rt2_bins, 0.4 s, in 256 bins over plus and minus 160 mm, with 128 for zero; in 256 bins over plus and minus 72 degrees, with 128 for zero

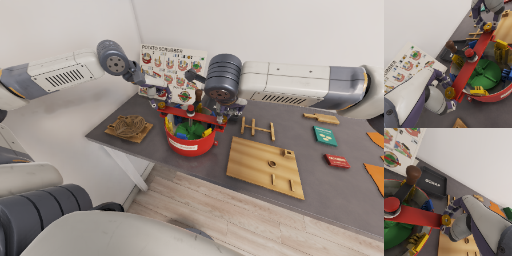R 495 37 160, 0 0 -100, 95 -31 0, 23, tips 16 27 124, 24 66 125, 7 65 124, -10 42 56, -22 41 51. L 493 294 161, 0 0 -100, -88 48 0, 37, tips 15 -20 124, 23 -73 125, 6 -73 125, -10 -40 66, -21 -39 59. Base. Camera 125 27 480, 64 23 -73, 34 -94 0

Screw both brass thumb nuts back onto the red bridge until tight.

0 128 128 128 128 128 128 174 125 96 140 130 146 133 128 145 134 128 128 128 128 128 128 128 128 128 128 128 128 156 128 128 128 128 128 128 128 128 128 128 128 128 128 128 128 128 128 128
